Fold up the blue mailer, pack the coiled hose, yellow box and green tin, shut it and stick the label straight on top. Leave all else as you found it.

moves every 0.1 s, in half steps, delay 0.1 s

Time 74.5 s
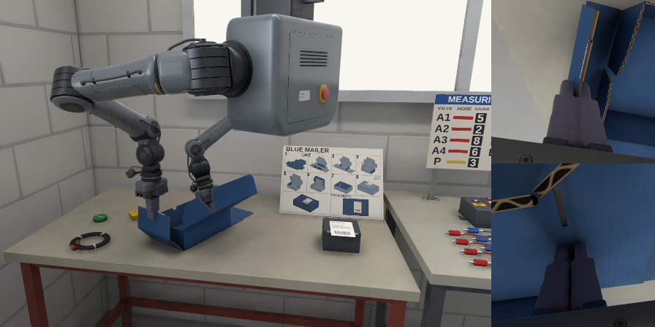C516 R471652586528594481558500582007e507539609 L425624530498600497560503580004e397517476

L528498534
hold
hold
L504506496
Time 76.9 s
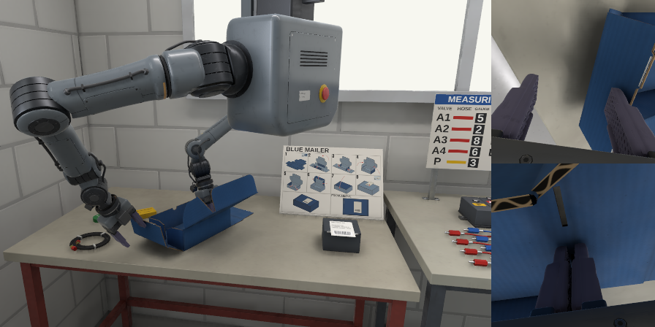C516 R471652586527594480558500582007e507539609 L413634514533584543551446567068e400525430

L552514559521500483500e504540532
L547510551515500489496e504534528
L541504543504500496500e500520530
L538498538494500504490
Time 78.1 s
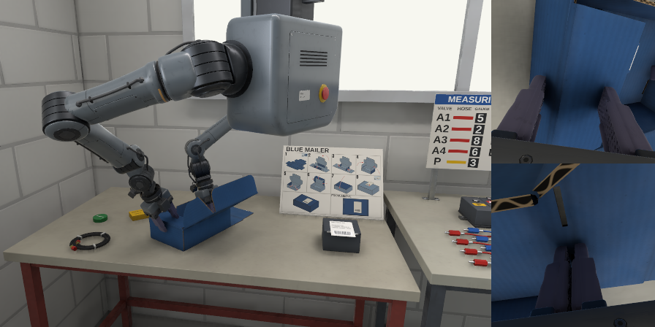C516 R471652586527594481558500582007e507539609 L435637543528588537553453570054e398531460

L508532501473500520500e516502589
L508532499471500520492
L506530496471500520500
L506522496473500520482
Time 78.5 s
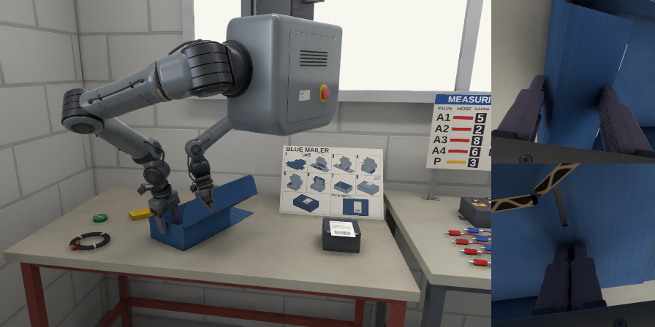C516 R471652586527594481558500582007e507539609 L435642544510599513560483578054e401531479

L504516496483500513500
L504512496496500504490
L502510498504500502476
L502510502510500507490
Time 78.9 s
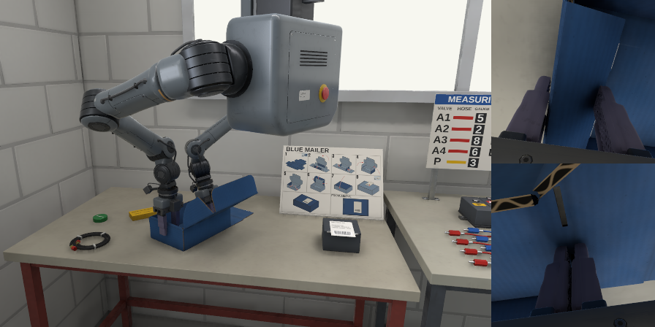C516 R471652586528594481558500582007e507539609 L434644542499600500560501580042e405532490

L494512504515500515490
L484514497517500523490
L478514501520500525483
L476516506520500525500
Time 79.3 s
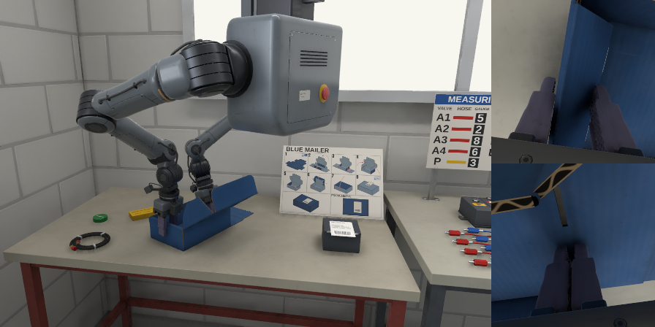C516 R471652586527594481558500582007e507539609 L432645542488599509561500579033e404532487

L468520504520500527500
L468520498518500527500
L476514497511498519472
L484510493
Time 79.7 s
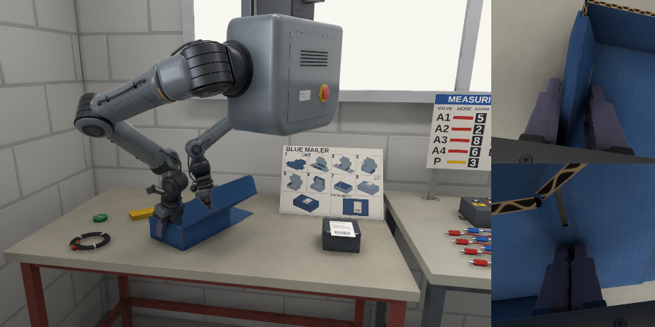C516 R471652586527594480558500582007e507539609 L427647545470592525562499579026e404535484

hold
L492506498500498504500
hold
hold
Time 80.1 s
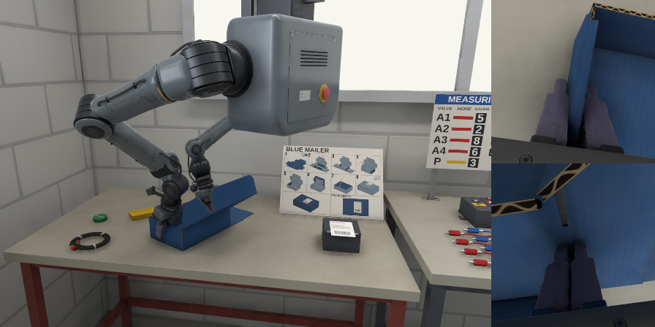C516 R471652586527594480558500581007e507539609 L426648544468591526561499579015e404535484

hold
hold
L494506498500498502506
R512526493 L496512494
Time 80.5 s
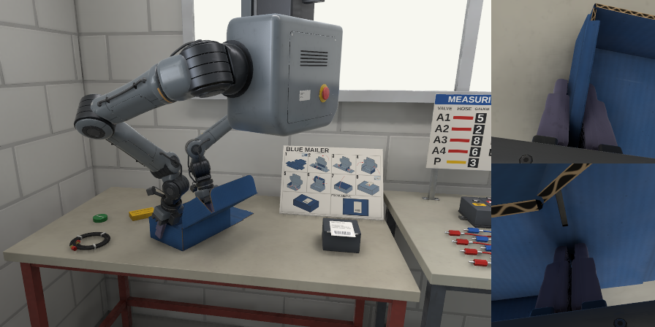C516 R471652586527594480558500581007e507539609 L426648544467591526561500579014e404535484

R510520493 L501522490
R508514495 L503530484
R506506496 L505536480
R504500496 L507538476e505526484
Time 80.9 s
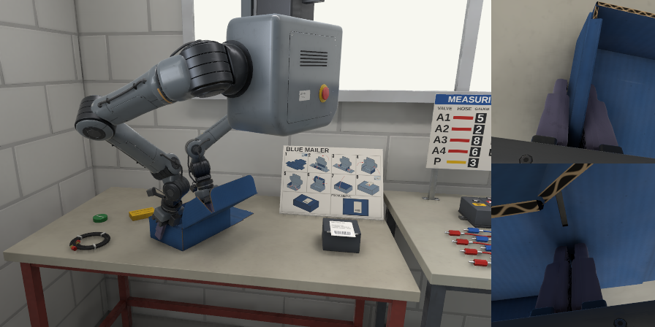C516 R471652586527594480558500581007e507539610 L426649544466590526561500579015e405536484

R502496498 L508542474e505530480
R502496498 L510544473e509526489
L510544473
L510542475
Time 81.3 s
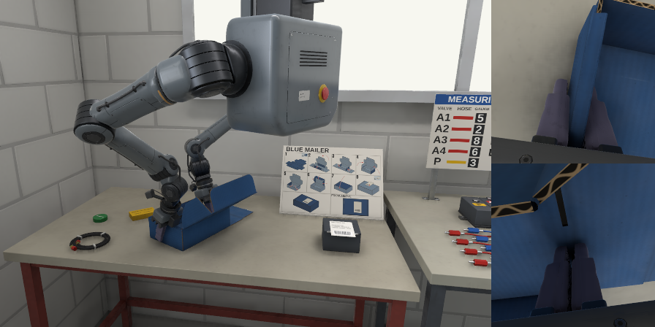C516 R470651586527594481558500582007e507538610 L426650543470592524560499580014e405539482

L509540477505504510500
hold
hold
hold
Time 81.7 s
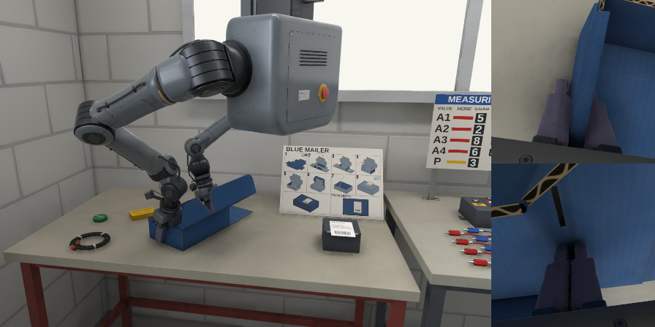C516 R470651586527594481558500582007e507538610 L426651543470593523559499581014e405539481

hold
L509538479505506510507
hold
L509538477505504512500
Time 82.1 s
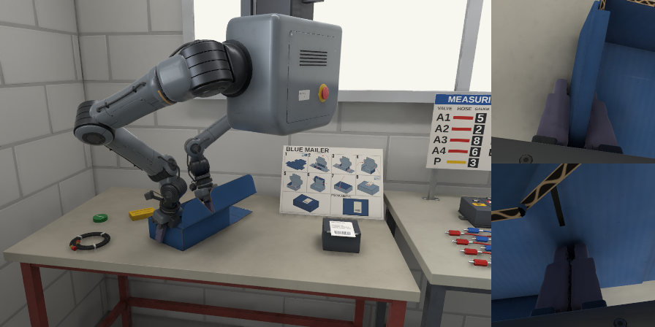C516 R470651586527594481558500582007e507538610 L426651542471593523559499581014e405539481

hold
L509540477
L509540477
L509540477
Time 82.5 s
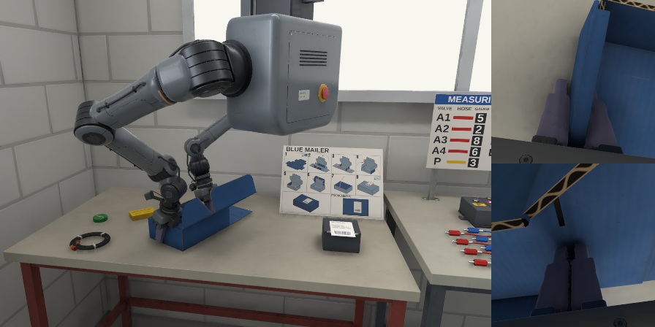C516 R470651586527594481558500582007e507538610 L426651542471593523559499581014e405539481

hold
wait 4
R508502493500500498517
hold
hold
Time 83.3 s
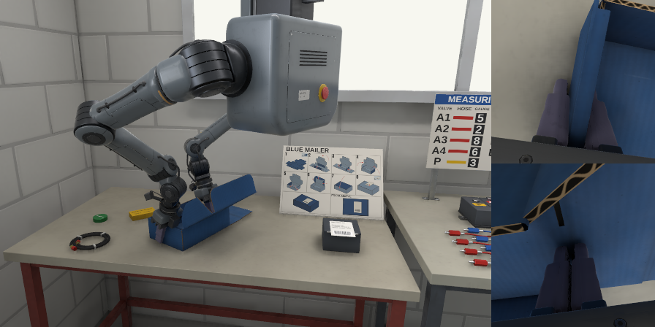C516 R470651586528594481558500582007e507538609 L426651542472593522559499581014e405539481

R508504493498500500500
hold
hold
hold
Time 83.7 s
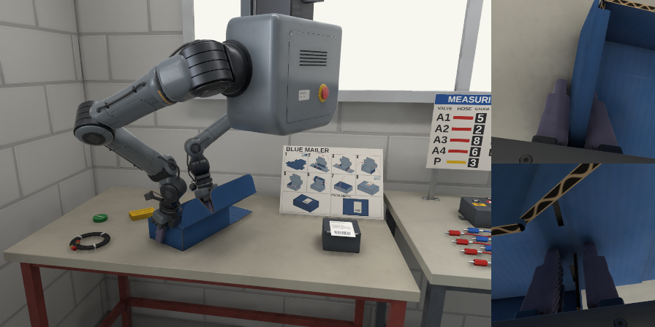C516 R470651586528594481558500582024e507538610 L426651542472593522559499581014e405539481

hold
R506482492500502500500
R507444490500506500500
R506420494500508498500
R506414494e512436533 L509540479
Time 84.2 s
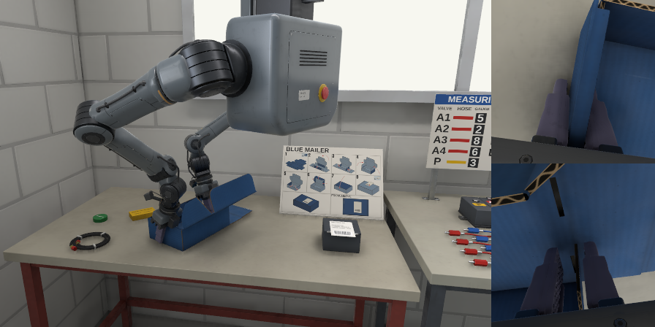C516 R470644586527594480559500580024e509535613 L426651542472593522559498581014e405539481

R495422510502500502494e504430526
R475438543507498510500e503440520
R458462569511500515488
R444484587513500517500
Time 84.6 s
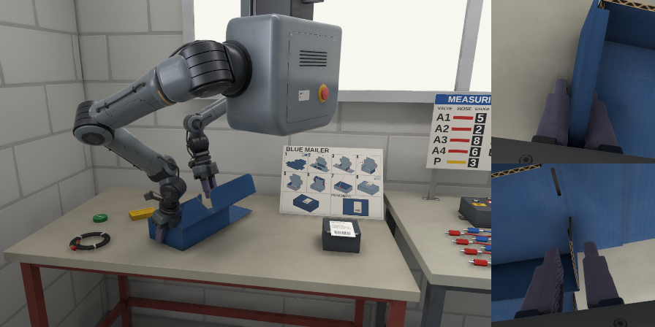C516 R468628589524595482561500579024e511521619 L426651542472593522559499581014e405539481

R440502594513498519484
R440514592515498519500
R449536583515500519495
R460566564513500517500
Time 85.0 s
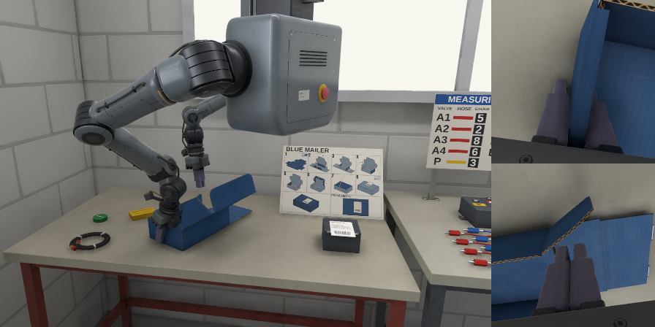C516 R454625610511599492560500580005e509518619 L426651542472593522559499581014e405539481

R482588535509500511500
R504598502
R533582480
R566550464500500502500
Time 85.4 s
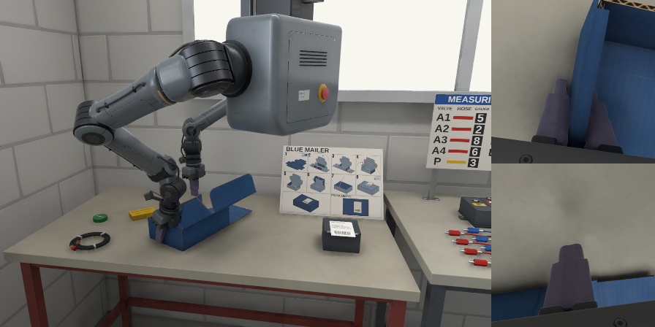C516 R445639623501600500560500580000e505529613 L426651542472593522559499581014e405539481

R585522455e565492550
R587510447e559486544
R572506434
R555506421
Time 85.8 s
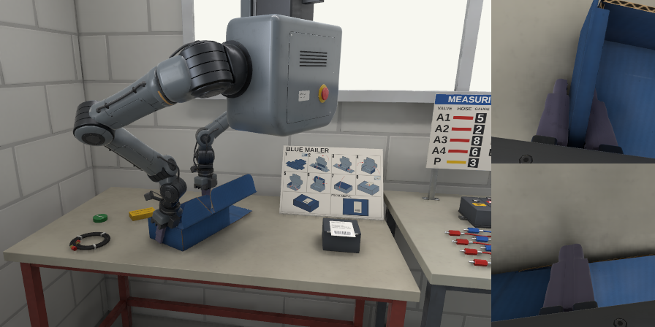C516 R461648615499600501560500580000e517529621 L426651542472593522559499581014e405539481

R530506412
R502504406
R478504408
R461504421
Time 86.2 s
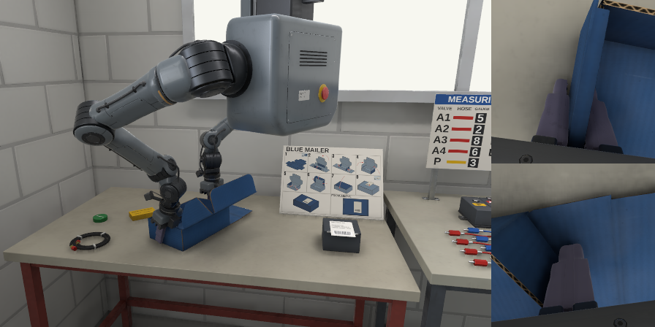C516 R466648598499600500560500580000e519531621 L426651542472593522559499580014e405539481

R450504439
R444502458
R449502477
R458502491
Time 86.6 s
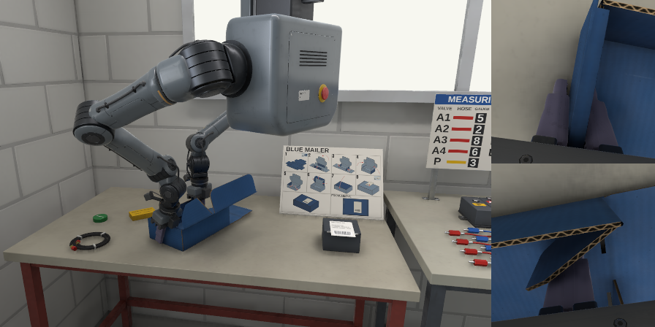C516 R456648586500600500560500580000e507534612 L426651542472593522559499581014e405539481

R476504498
R494504498
hold
hold
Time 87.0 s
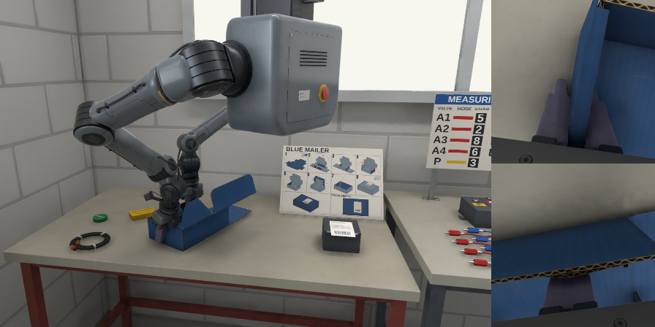C516 R447648585500600500560500580000e503535607 L426651542472593522558499581014e405539481

R521486489
R539462484
R554432495e531450548
R560410510500500498517
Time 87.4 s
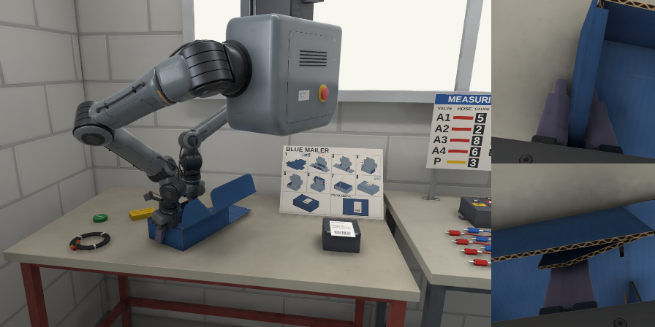C516 R450644584499600500560500580000e505532611 L426651541472593522559499581015e405539481

R562418528498498500500
R563444542496498500538
R573472555
R578492561498500500540
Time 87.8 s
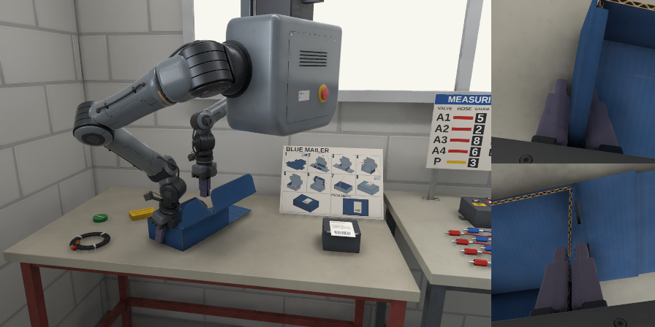C516 R462626590499600500560501580014e518520623 L426651541472593522559499581015e405539481

R580506565496500502531
R578516565496498502537
R571542557e567504516
R561568544496500500518e546516507
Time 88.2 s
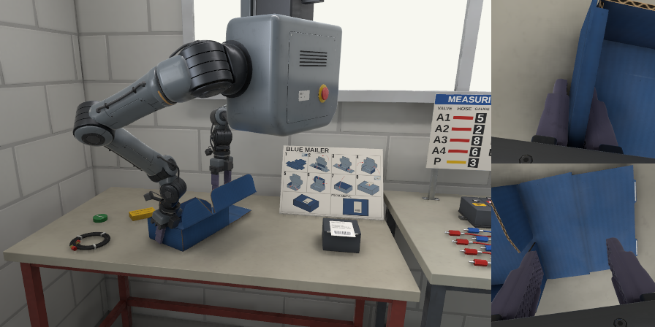C516 R478626606497600498559503581072e538517632 L426651541472593522559499581015e405539481

R538586526
R523590511
R512558499
R508520495
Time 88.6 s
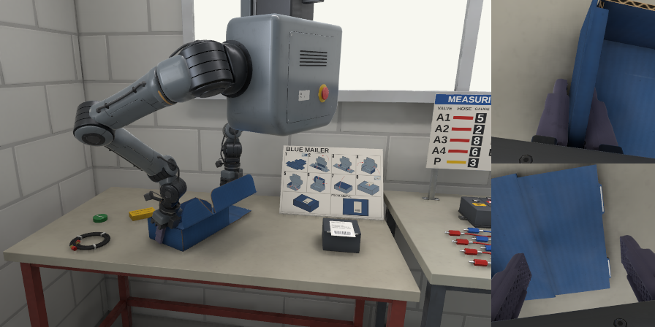C516 R486641613497600496559505580090e542525631 L426651541472593522559499581015e405539481

R506504496
hold
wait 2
R508504493
R513504491
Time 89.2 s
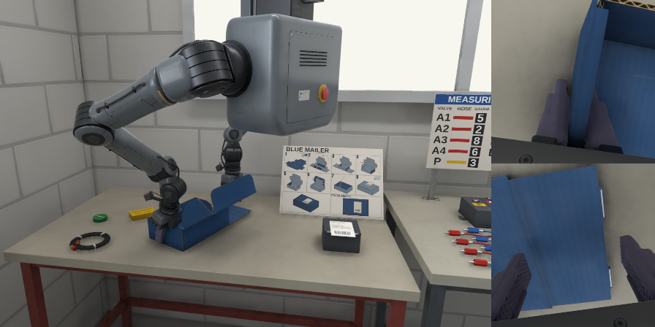C516 R486645614497600496559505581090e542526631 L426652541472593522559499581015e405539481

hold
hold
R508504495
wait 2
R509516491
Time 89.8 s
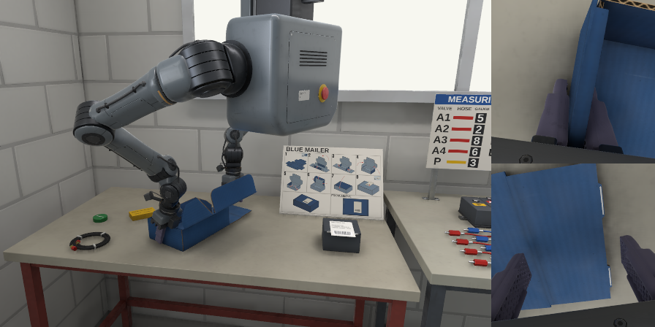C516 R487646613497600496559505580090e542526631 L426652541472593522559499581015e405539481

R511536483
R511540483
R507532486
R503520488
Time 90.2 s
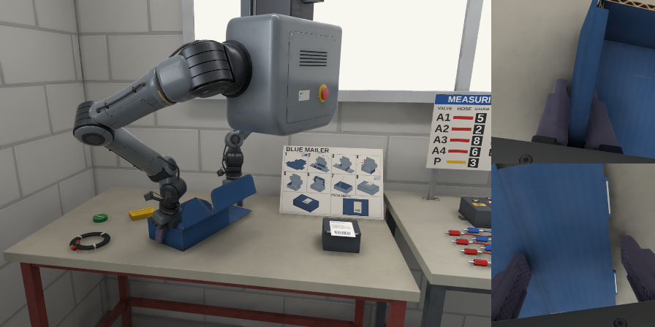C516 R487651612497600496559505581090e541530630 L426652541472593522559499581014e405539481

R499512484
R495506478
R490506471498500502500
R494496476
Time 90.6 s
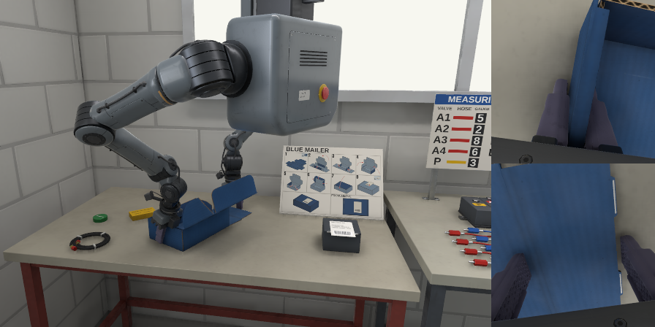C516 R486653610498600497559504580091e538531628 L427652542472593522559499581014e405539481

R494482476
R492470475
R490464471
R484462463
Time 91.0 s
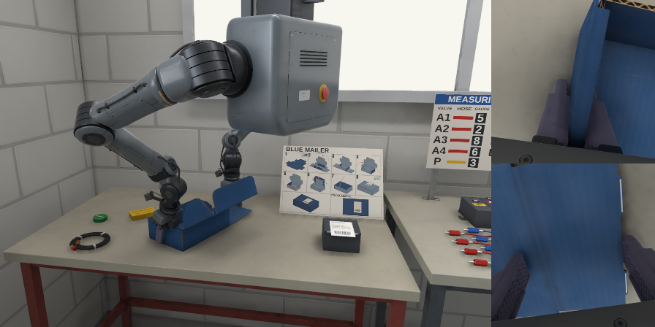C516 R486649610498600498560503580093e539530629 L427652542471593521559499581014e405539481

R481462459496500504507
R477464452
R473468448e484482501
R490488471
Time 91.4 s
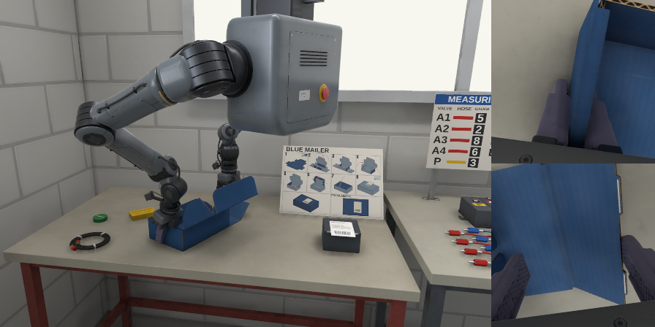C516 R483640606499600499560501580093e537525630 L427652542471593521559500581014e405540481

R516516507
R534542530
R536560532
R527562522498500500510
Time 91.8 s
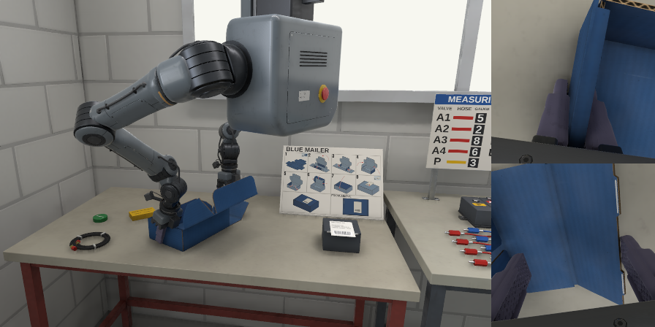C516 R484642607497600497559505580090e540525631 L427652541472593521559499581014e405540481

R517554509
R506532494
R499508482
R495486478
